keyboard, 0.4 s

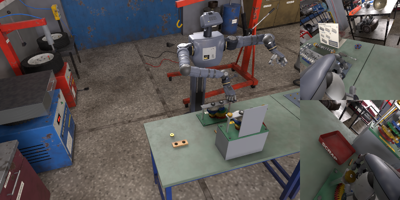R 553 1082 1357, 0 100 0, 31 0 -95, 24, tips 16 20 107, 17 74 107, 6 44 74, -10 40 66, -22 39 60. L 923 874 1485, -15 94 -30, -90 -1 44, 30, tips 16 -16 107, 16 -78 108, 6 -43 74, -10 -40 66, -22 -39 59. Base. Camera 1230, -5 60 80, 100 9 0

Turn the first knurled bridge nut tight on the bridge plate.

R> d1 f2 x24 thumb 0 8 -1 index 1 -13 -1
